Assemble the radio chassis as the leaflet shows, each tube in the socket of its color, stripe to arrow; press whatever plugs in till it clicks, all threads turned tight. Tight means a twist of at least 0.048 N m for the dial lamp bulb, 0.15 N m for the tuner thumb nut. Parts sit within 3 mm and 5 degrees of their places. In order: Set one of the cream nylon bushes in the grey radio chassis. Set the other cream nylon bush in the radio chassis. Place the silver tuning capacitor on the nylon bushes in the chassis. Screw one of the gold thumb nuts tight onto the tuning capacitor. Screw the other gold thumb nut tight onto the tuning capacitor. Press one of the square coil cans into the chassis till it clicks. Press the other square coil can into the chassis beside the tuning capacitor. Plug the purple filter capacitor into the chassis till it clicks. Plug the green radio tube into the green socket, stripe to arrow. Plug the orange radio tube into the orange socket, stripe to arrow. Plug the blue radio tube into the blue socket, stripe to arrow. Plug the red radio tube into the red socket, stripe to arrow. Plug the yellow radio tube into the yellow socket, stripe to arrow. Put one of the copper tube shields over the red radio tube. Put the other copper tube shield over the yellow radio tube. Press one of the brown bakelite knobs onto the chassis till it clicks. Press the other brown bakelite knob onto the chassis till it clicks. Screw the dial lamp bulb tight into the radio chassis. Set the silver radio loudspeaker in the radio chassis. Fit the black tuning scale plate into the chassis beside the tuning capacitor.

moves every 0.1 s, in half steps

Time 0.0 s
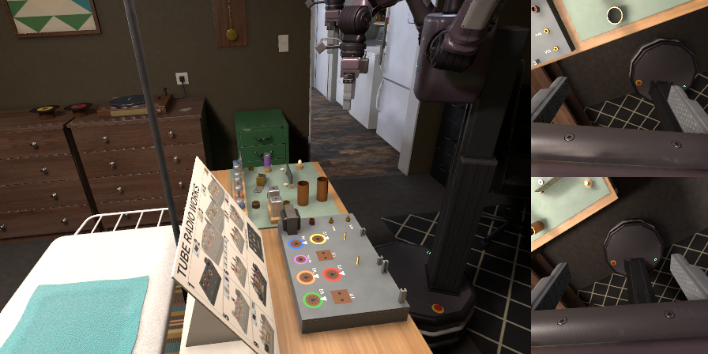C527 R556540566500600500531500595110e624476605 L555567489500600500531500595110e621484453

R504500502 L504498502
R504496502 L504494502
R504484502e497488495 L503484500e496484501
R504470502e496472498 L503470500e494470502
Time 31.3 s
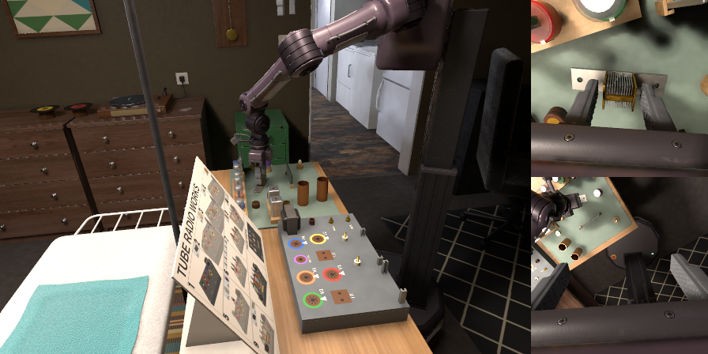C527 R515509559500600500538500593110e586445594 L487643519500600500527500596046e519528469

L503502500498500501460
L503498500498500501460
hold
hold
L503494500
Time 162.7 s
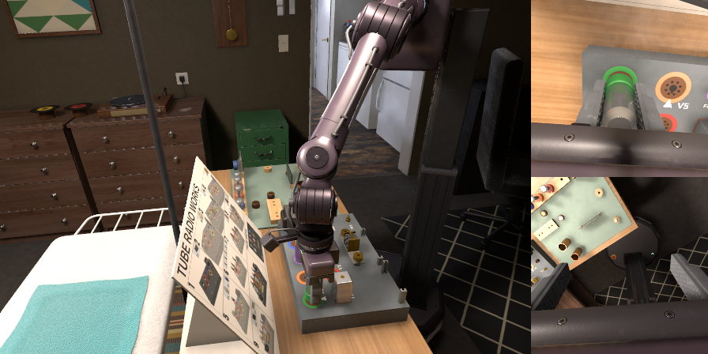C527 R515509559500600500538500593110e586445594 L516635375500600500488500599030e553515426

hold
hold
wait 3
L501494502
hold
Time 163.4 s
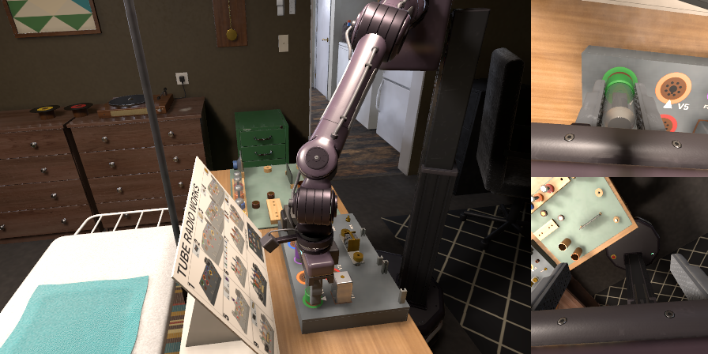C527 R515509559500600500538500593110e586445594 L516635375500600500488500599030e553515426

hold
hold
L501504502
L501514502
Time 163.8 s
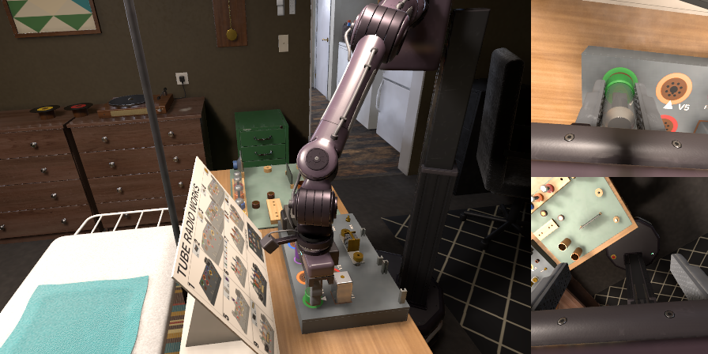C527 R515509559500600500538500593110e586445594 L516636375500600500488500599030e553516427

L501520502
L501518502
L501522502
L501526502500500500500
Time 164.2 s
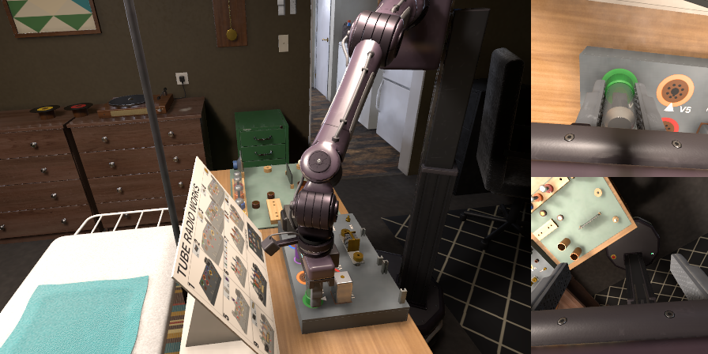C527 R516509560500600500538500593110e586445594 L516637376500600500488500599030e551519428

L501528502
L500526503
L500516503
L500504503
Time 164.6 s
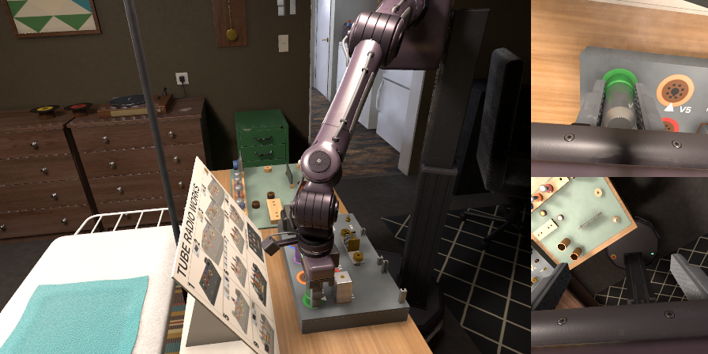C527 R516510560500600500538500593110e585446593 L516637376500600500488500599030e551519428

L501500502
L501496502
hold
hold
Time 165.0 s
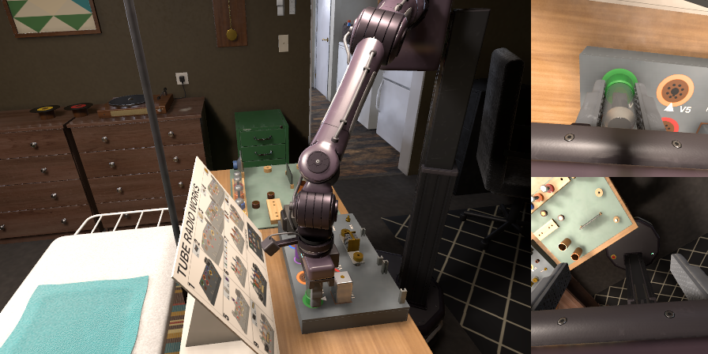C527 R515509559500600500538500593110e586446594 L516637376500600500488500599030e552517427

hold
hold
L501494502
hold
hold
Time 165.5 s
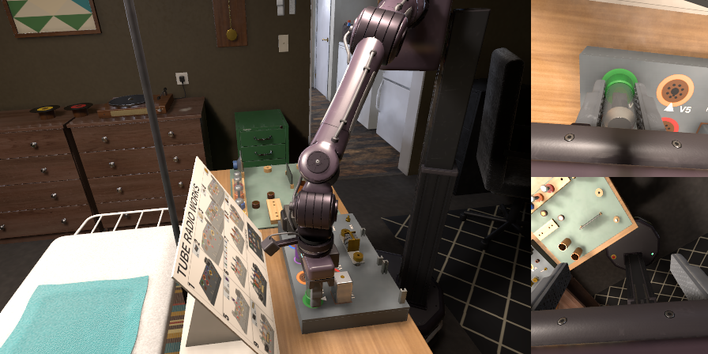C527 R515509559500600500538500593110e586445594 L516637376500600500488500599030e552517427

hold
hold
L501498502
L501500502500500500512
hold
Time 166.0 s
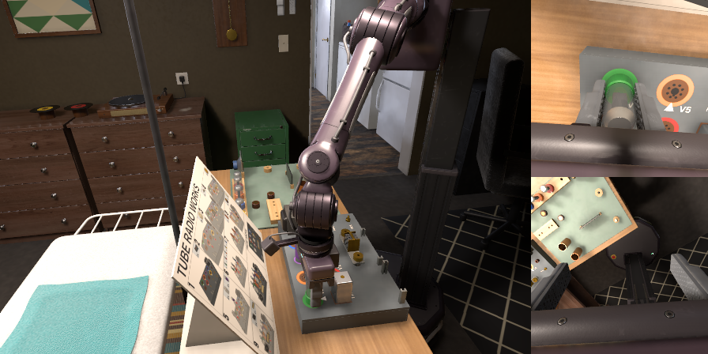C527 R516509559500600500538500593110e586445594 L516637376500600500488500599030e552517427

L501502502
hold
hold
hold
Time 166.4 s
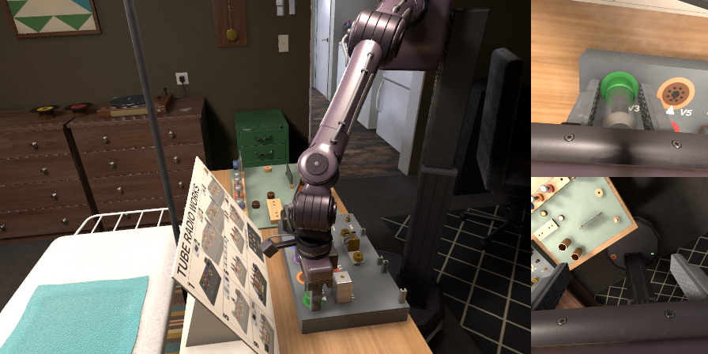C527 R515510559500600500538500593110e586445594 L515638375500600500488500599042e552518428

L504490502
L504468502
L502446503
L504422502498500501500
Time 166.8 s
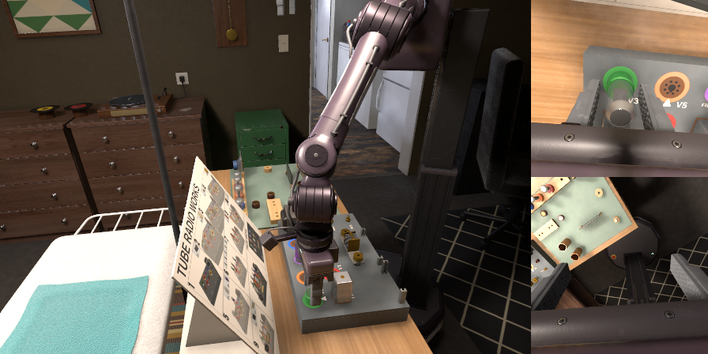C527 R515509559500600500538500593110e586445594 L515632375500600500488500599042e554513425

L502408503
L503412508
L500426517502500499500
L488446545
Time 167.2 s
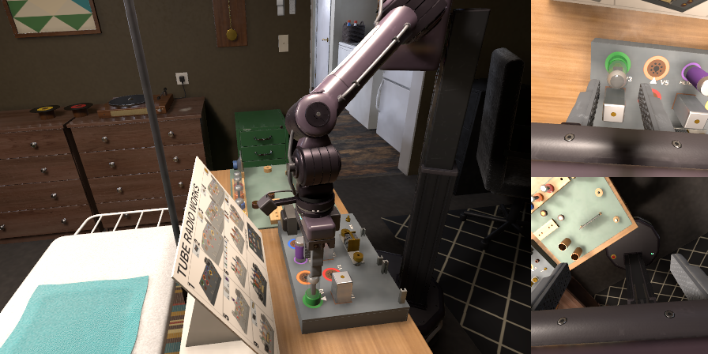C527 R516509559500600500538500593110e586445594 L515614377499600500488500599042e565505421

L473464576
L460482602
L456496617
L454502621
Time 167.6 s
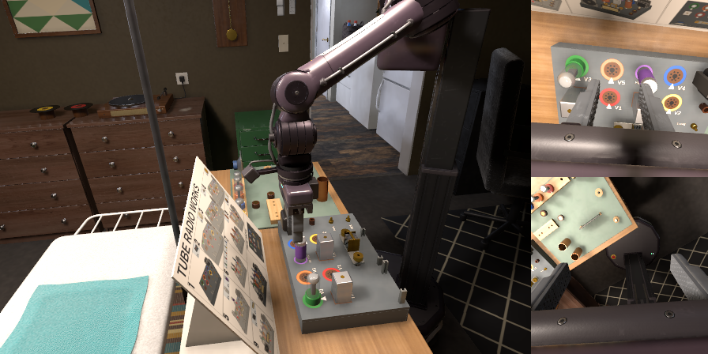C527 R515509559500600500538500593110e586445594 L508609394500600500488500599042e569504420

L455504620
L457506619
L455506620500502500500
L454506621
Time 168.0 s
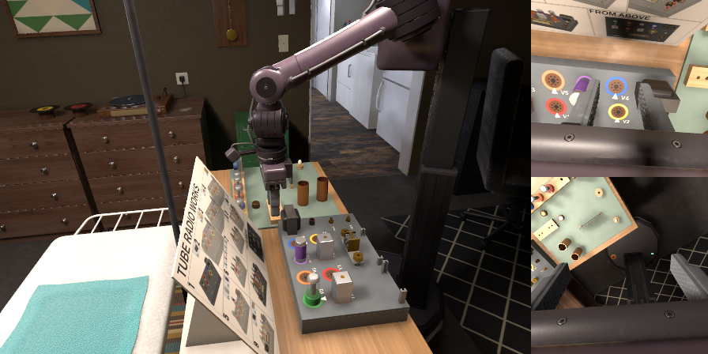C527 R515509559500600500538500593110e586445594 L496611424500600500488500599042e562506422

L454506621
L455506620
L455506620
L455506620
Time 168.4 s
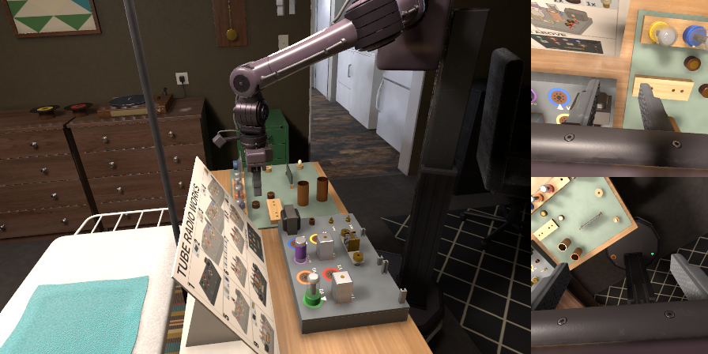C527 R515509559500600500538500593110e586445594 L485613450500600500489500599042e548511429

L455504620
L454506618500502500500
L456506617e425518573
L461510607
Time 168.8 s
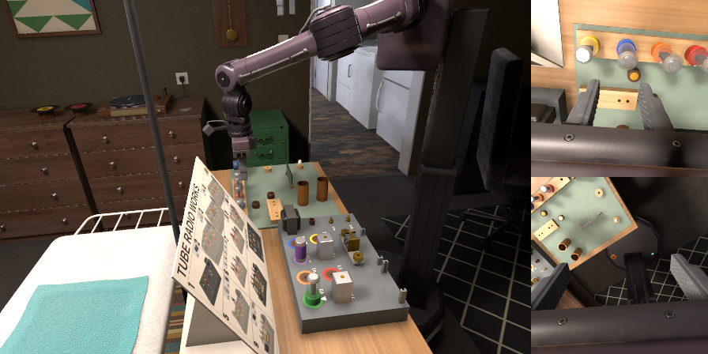C527 R515509559500600500538500593110e586445594 L475615477501600500489500599042e532516442

L466514590
L483524556
L494528526501500502500
L502518506
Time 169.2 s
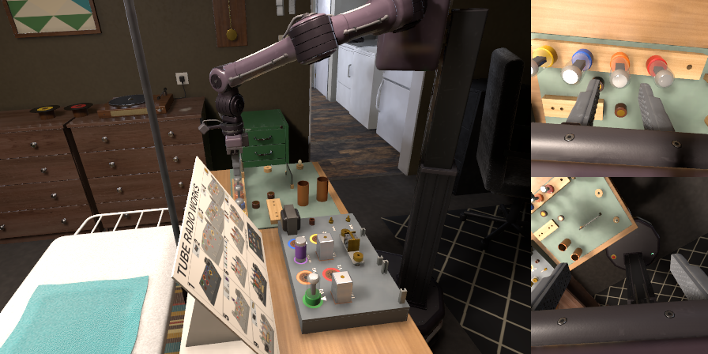C527 R515509560500600500538500593110e586445594 L469619490501600499489501599042e525520452

hold
hold
hold
hold
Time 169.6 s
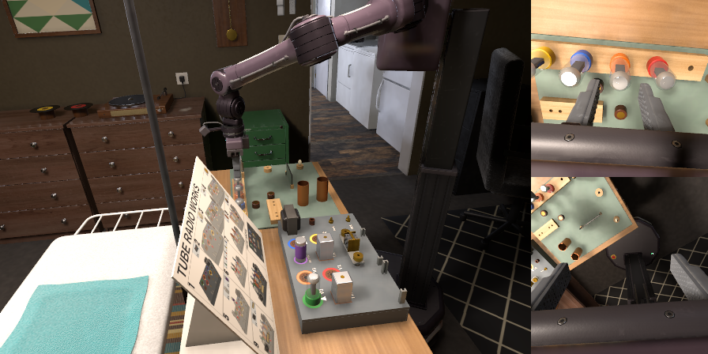C527 R515509559500600500538500593110e586445594 L469621490500600500489500599042e525520452

hold
hold
L503500500
hold
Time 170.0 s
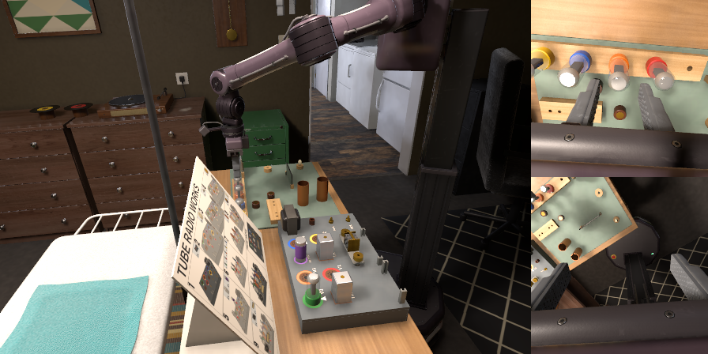C527 R515509559500600500538500593110e586445594 L469621490500600500489500599042e525520453

hold
hold
hold
L504518502
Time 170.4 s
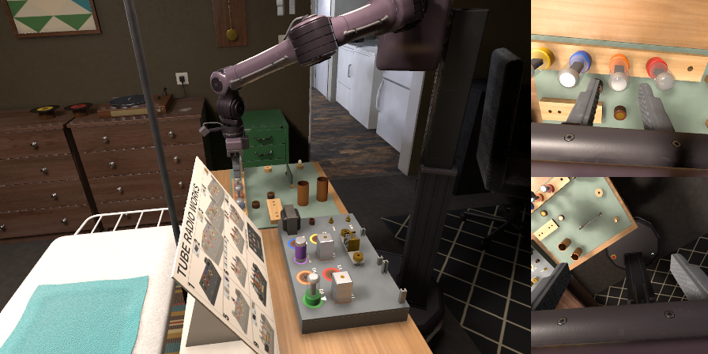C527 R515509559500600500538500593110e586445594 L469621490500600500489500599042e525520453

L504542502
L506556501
L503558500
L504556499
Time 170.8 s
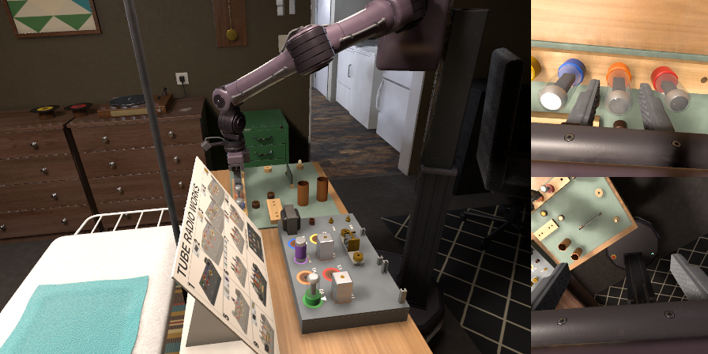C527 R515509559500600500538500593110e586445594 L469634490500600500489500599042e524525457

L504550502
L504536502
L503522500500500500460
L503510500500500500460
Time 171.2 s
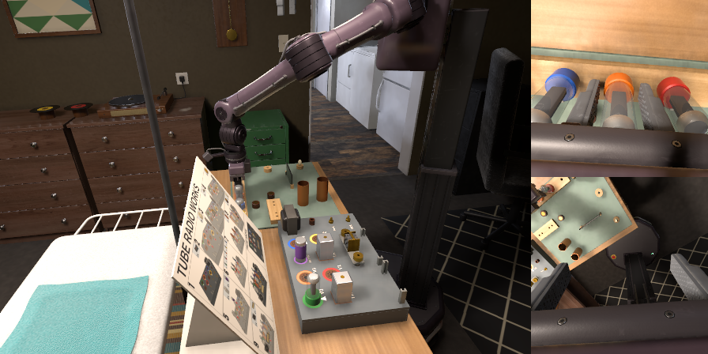C527 R515509559500600500538500593110e586445594 L469642490501600500489500599042e523530460

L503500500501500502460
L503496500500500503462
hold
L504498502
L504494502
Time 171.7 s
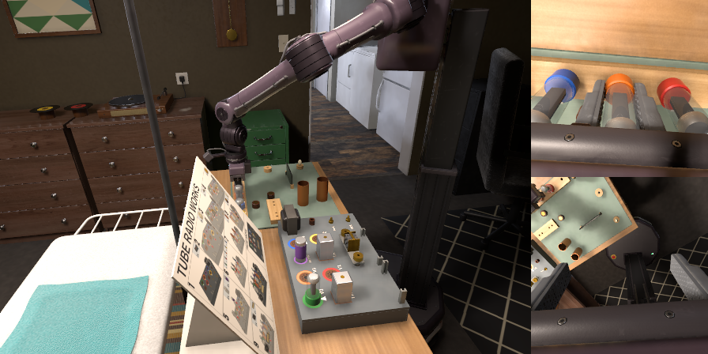C527 R515509559500600500538500593110e586445594 L469642490499600500489500599030e524530460

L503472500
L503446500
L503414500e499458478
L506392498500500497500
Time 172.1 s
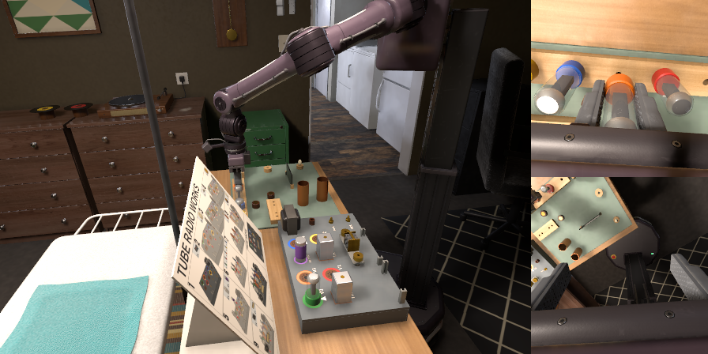C527 R515509559500600500538500593110e586445594 L469631490499600500489500599032e524524455

L511386487
L519396472
L531418441
L542446411
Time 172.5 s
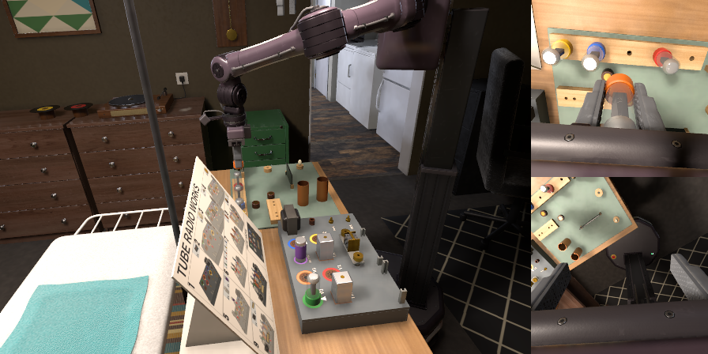C527 R515509559500600500538500593110e586445594 L473609483500600500489500599030e531515444

L551472392
L557490383500500500500
L559496382
L557496383
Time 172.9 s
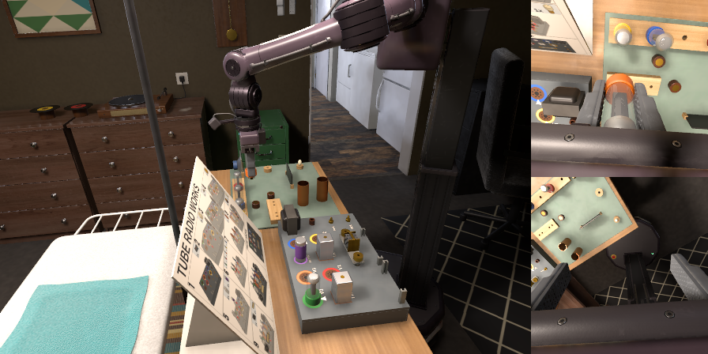C527 R515509559500600500538500593110e586445594 L484606458500600500489500599030e547510429

L555496385
L555496385
L557496383
L557496381e557486479
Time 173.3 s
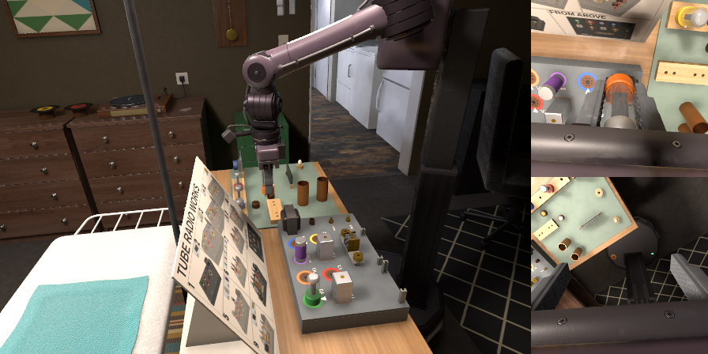C527 R515509559500600500538500593110e586445595 L494605435500600500489500599030e563505422

L556498382e548492485
L555500385e537492491
L555514387e519492496
L552534394e500496500
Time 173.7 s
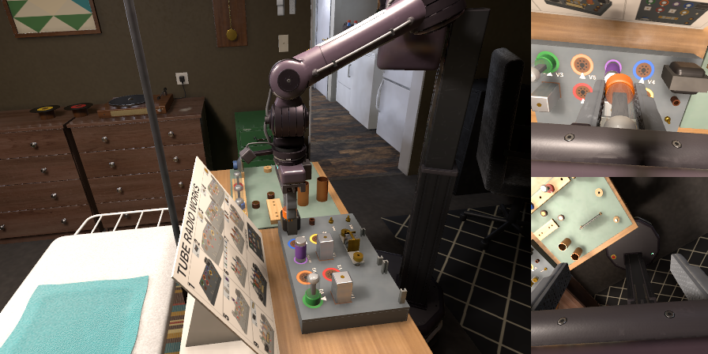C527 R515509559500600500538500593110e586445595 L508607405500600501489499599030e572502419

L541560419e480510502
L526578447
L513570474
L509550491
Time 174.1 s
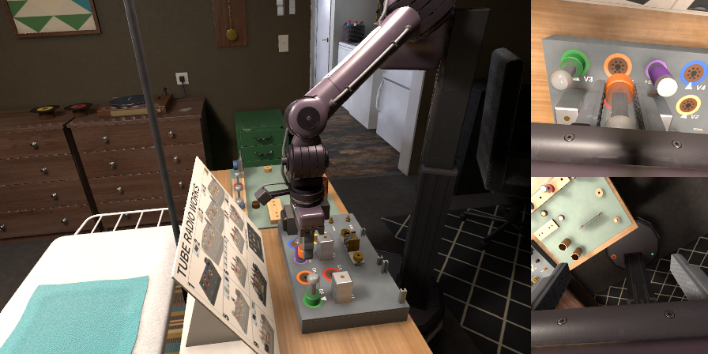C527 R515509559500600500538500593110e586445595 L514622392500600500489500599030e566505421

L504528502498500501500
L504510502
hold
L504498502
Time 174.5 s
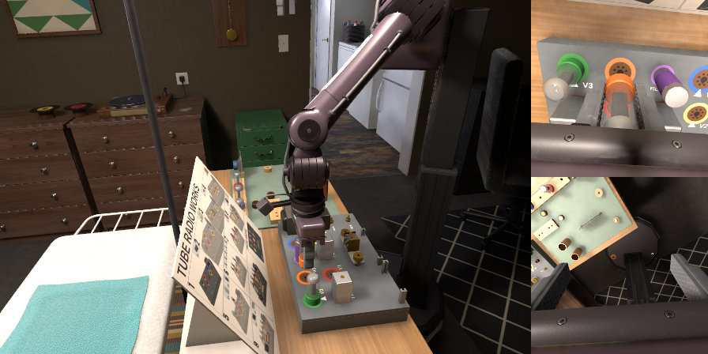C527 R515509559500600500538500593110e586445595 L514626392500600500489500599030e564506421

hold
hold
L502512503
L502526503
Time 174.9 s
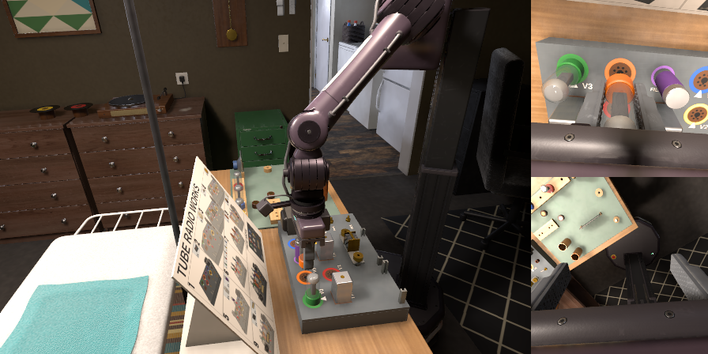C527 R515509559500600500538500593110e586445595 L514628392500600500489500599030e563507422

L502528503500502500500
L504522502
L504516502
L503510500
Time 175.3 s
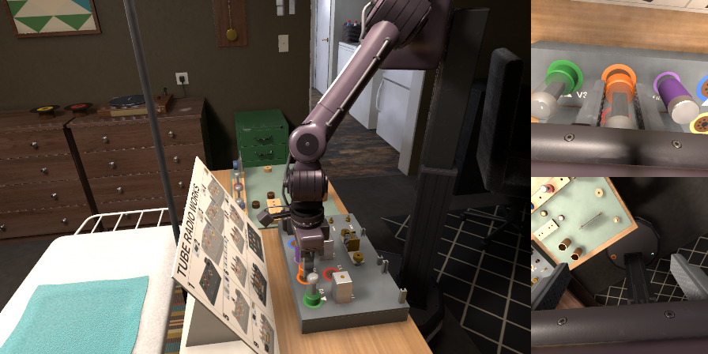C527 R515509559500600500538500593110e586445595 L514634392500600500490500600030e559509423

L503504500
hold
hold
hold
L504506502
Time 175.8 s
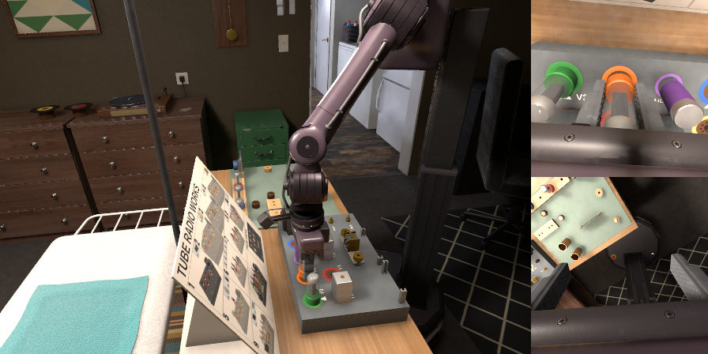C527 R515509559500600500538500593110e586445595 L514634392500600500490500600030e558509424

L504516502
L503518500
L501516502
L502522503
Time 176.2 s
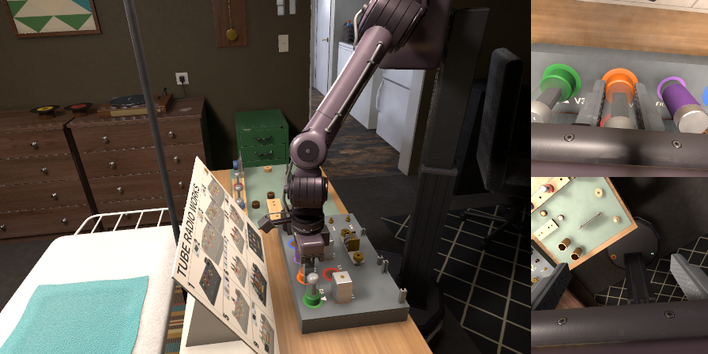C527 R516509560500600500538500593110e586445595 L514637392500600500490500600030e556511425

L502526503
hold
L502524503
L502514503
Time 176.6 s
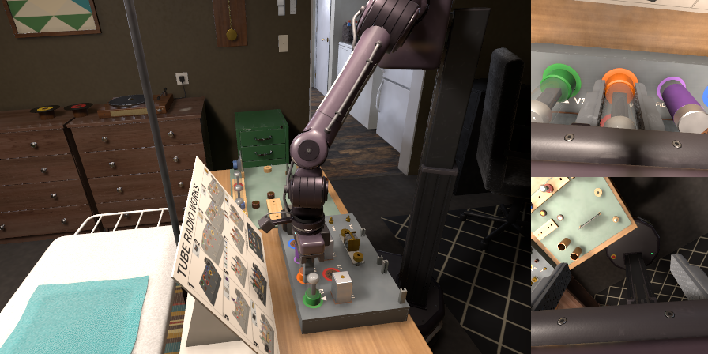C527 R516510560500600500538500593110e585445594 L514637392500600500490500600030e555511425

L502504503
L502498503
L502496503
L502494503
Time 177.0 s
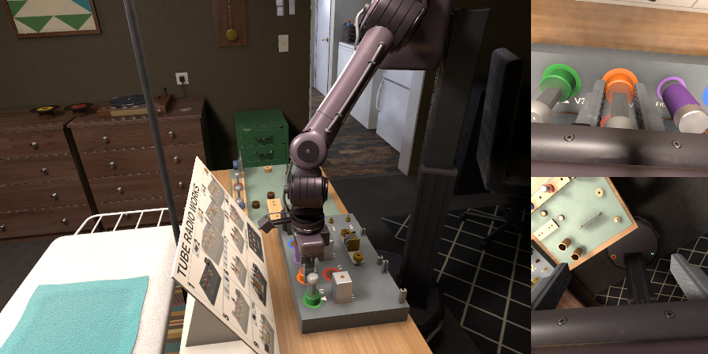C527 R515510559500600500538500593110e585445594 L514637392500600500490500600030e557510424

hold
hold
hold
L502498503
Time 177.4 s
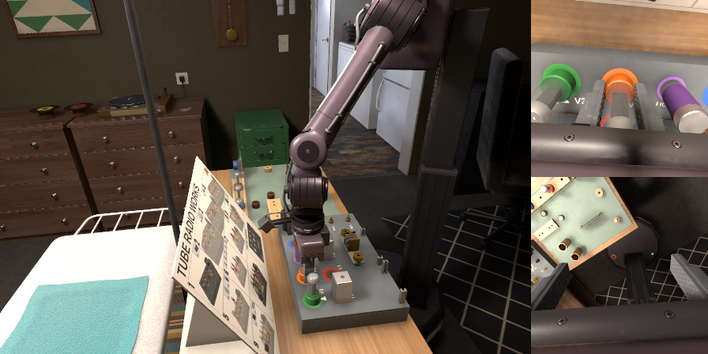C527 R515509559500600500538500593110e586445595 L514637392500600500490500600030e557510424

L502500503500500500512
hold
hold
hold
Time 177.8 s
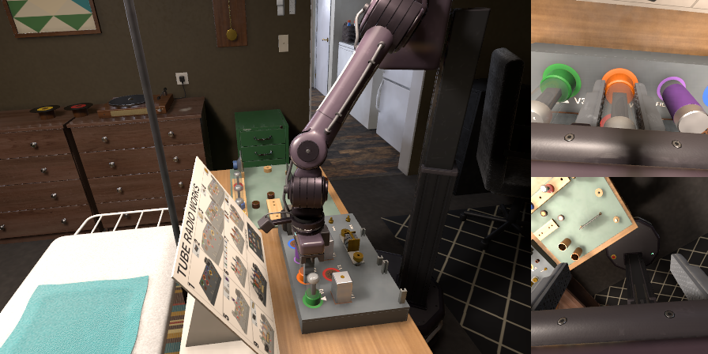C527 R515509559500600500538500593110e586445595 L514637392500600500490500600031e557510424

hold
L503500500
L504494499
L504472502
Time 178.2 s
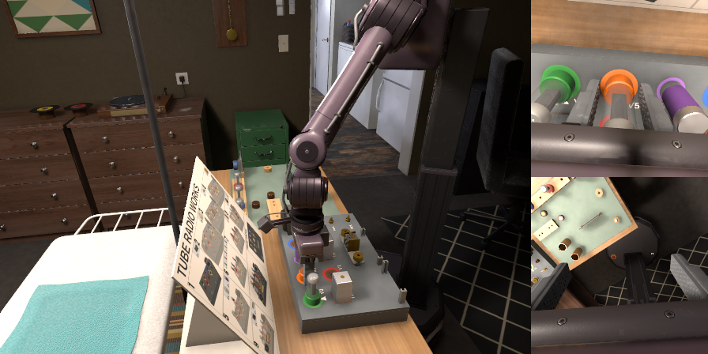C527 R515509559500600500538500593110e586445595 L514636392500600500490500600042e556510424

L504446502
L506422501
L504406502
L502406503
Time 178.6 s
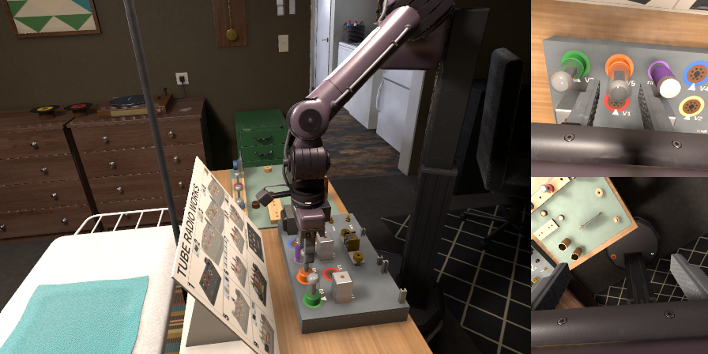C527 R515509559500600500538500593110e586445595 L514619392500600500490500600042e567504420

L500418510
L486440535
L470462561
L456484590
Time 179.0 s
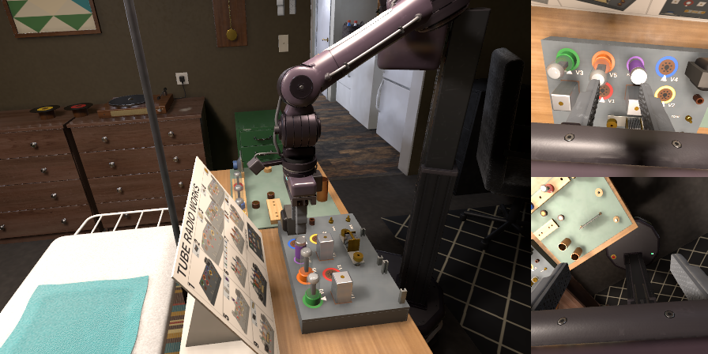C527 R515509559500600500538500593110e586445595 L509607401500600500490500600042e573501419

L447498609
L443506617
L441510618
L443514617
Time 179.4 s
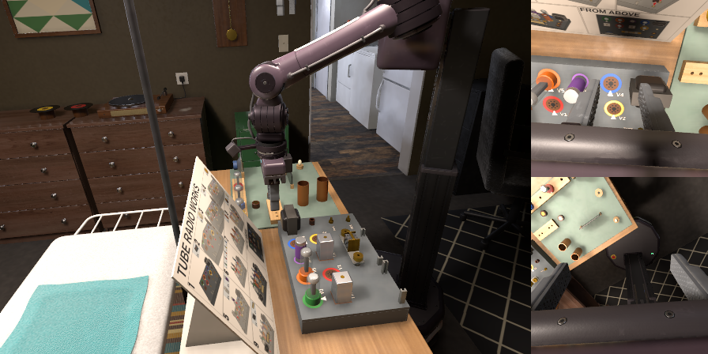C527 R515509559500600500538500593110e586445595 L496609427500600500490500600042e563505421

L445514615
L446512617
L445512615
L443512617500498500500
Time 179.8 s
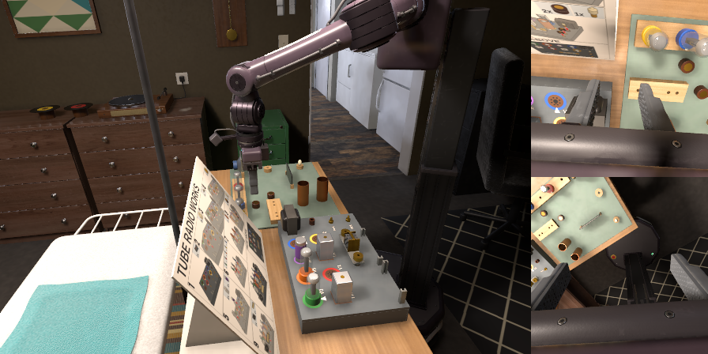C527 R515509559500600500538500593110e586445595 L483613452500600500490500599042e548511429

L445512615
L449516605
L458520589
L475526557
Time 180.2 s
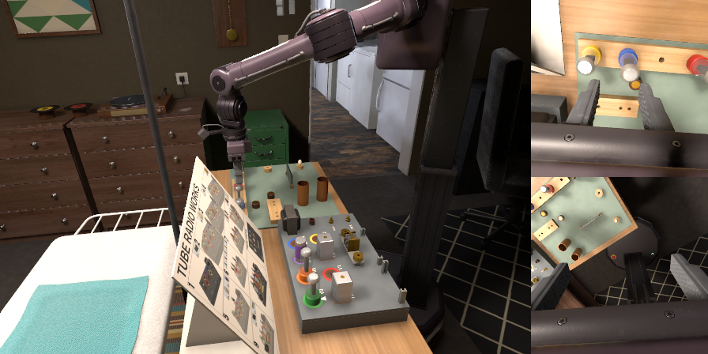C527 R515509559500600500538500593110e586445595 L472617474501600500489500599042e533517442

L491528526e476512529
L500518507
hold
hold
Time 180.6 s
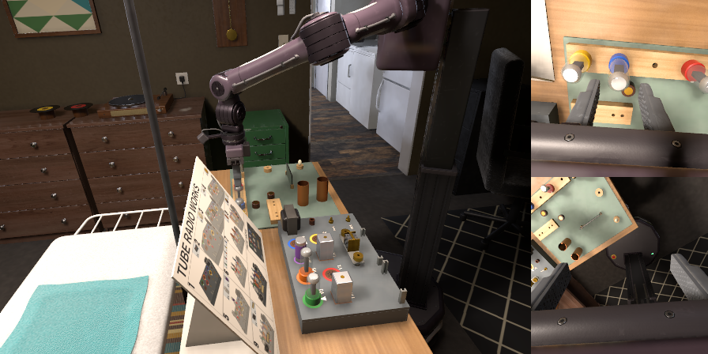C527 R515509559500600500538500593110e586445594 L471621475500600500489500599042e530519445

L503498500
L503502500
L503520500
L503540500
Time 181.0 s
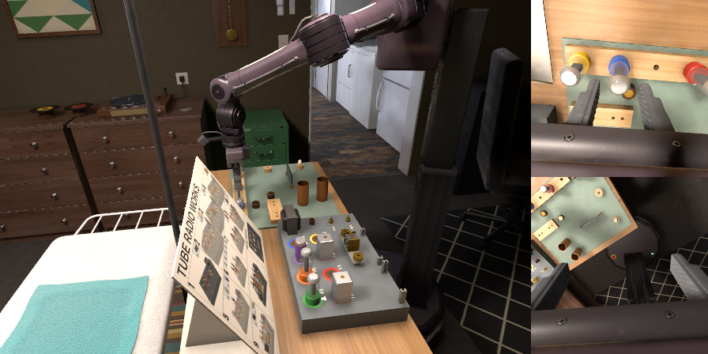C527 R515509559500600500538500593110e586445594 L471623475500600500489500599042e530519446

L504554499
L504558499
L504556499
L504550502
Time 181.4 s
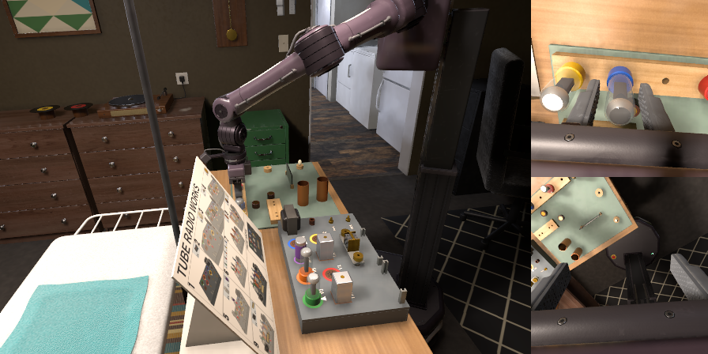C527 R515509559500600500538500593110e586445594 L471637475501600500489500599042e528525450

L504538502
L504524502501500502460
L504508502501500502460
L503500500498500501460
